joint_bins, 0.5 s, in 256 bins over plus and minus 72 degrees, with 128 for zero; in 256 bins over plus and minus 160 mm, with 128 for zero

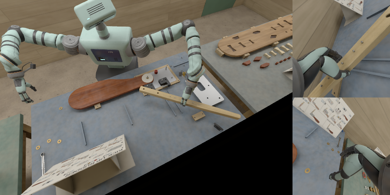R joints 92 110 -67 120 117 -70 44, 467 -349 207, 0 0 -100, 98 22 0, 63, tips 13 2 104, 17 77 105, 3 77 105. L joints 89 129 -95 110 135 -46 -17, 388 518 106, 0 0 -100, -97 26 0, 30, tips 14 -17 104, 17 -60 105, 4 -60 105. Torso joints 192. Base. Camera 822 343 845, -51 -6 -85, -8 100 -3

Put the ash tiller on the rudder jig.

128 128 128 128 128 128 128 199 128 128 128 128 128 128 128 128 128 127 122 132 130 122 130 134 48 128 128 128 128 128 128 128 128 128 128 128 134 132
